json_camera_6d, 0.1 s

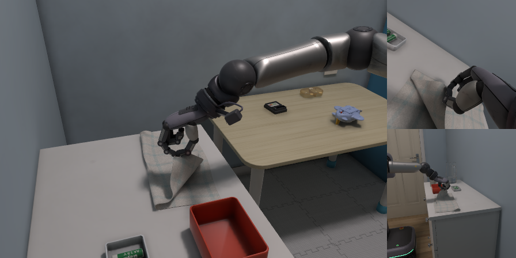R -38 56 694, -14 93 34, -99 -15 -1, 0, tips 15 33 91, 16 43 92, 5 38 54, -8 35 48. Camera 1240, 0 -87 -50
{"arm": {"position": [-0.038, 0.056, 0.694], "rotation": [-0.044, 0.337, -0.941, -0.989, -0.150, -0.007], "gripper": 0.000, "thumb": [0.015, 0.033, 0.091], "index": [0.016, 0.043, 0.092], "middle": [0.005, 0.038, 0.054], "ring": [-0.008, 0.035, 0.048]}}

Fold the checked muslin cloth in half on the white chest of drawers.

{"arm": {"position": [0.001, 0.070, 0.666], "rotation": [-0.017, 0.227, -0.974, -0.983, -0.180, -0.025], "gripper": 0.000, "thumb": [0.015, 0.038, 0.089], "index": [0.017, 0.038, 0.089], "middle": [0.005, 0.038, 0.054], "ring": [-0.008, 0.035, 0.049]}}
